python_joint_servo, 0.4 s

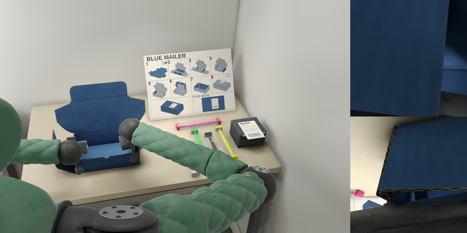R joints 57 41 -75 100 36 -71 45, 855 -170 873, 53 0 -85, -25 95 -16, 18. L joints 67 33 -95 106 9 -84 99, 821 77 901, 80 19 -56, -23 97 0, 2. Torso joints 773. Base. Camera -293 -334 1880, 81 0 -59, 2 -100 2
right.servo_j([0.998, 0.710, -1.311, 1.750, 0.633, -1.235, 0.793])
right.gripper.move(0.018)
left.servo_j([1.165, 0.573, -1.662, 1.859, 0.162, -1.465, 1.734])
left.gripper.move(0.002)
torso.move(0.773)
base.move(0.000, 0.000, 0.000)

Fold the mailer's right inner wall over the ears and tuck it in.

right.servo_j([0.993, 0.710, -1.321, 1.760, 0.582, -1.237, 0.805])
right.gripper.move(0.013)
left.servo_j([1.184, 0.595, -1.626, 1.913, 0.237, -1.457, 1.724])
left.gripper.move(0.050)
torso.move(0.772)
